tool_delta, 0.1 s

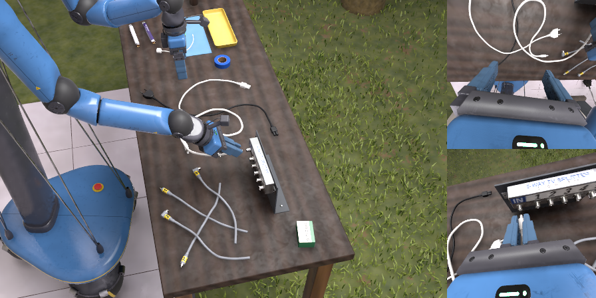R 34 1212 1046, 71 68 16, 22 0 -97, 12. L -131 1073 1270, 9 99 -7, 8 -8 -99, 94. Camera 2111, 0 76 65, 100 0 0

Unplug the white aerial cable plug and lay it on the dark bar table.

R493501491500500500489 L498500500500500500500
